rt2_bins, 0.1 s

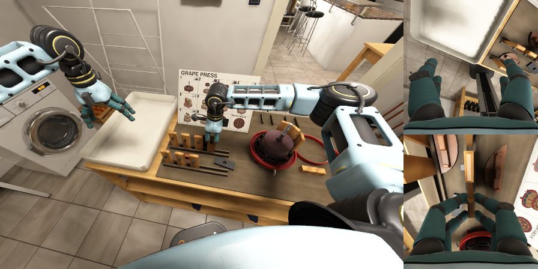R 464 -154 978, 0 0 -100, 91 -42 0, 6, tips 19 -11 130, 19 12 131, -19 12 130, -19 -10 130. L 530 202 1129, 0 0 -100, 0 -100 0, 112, tips 19 66 131, 19 -66 131, -19 -66 131, -19 66 131. Base. Camera 128 -19 1462, 60 -15 -79, -25 -97 0

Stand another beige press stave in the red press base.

0 129 118 139 128 128 103 255 128 128 128 128 128 128 128 128 128 128 127 129 128 128 128 128 128 128 0 128 128 128 128 128 128 128 128 128 128 128 128 128 128 128
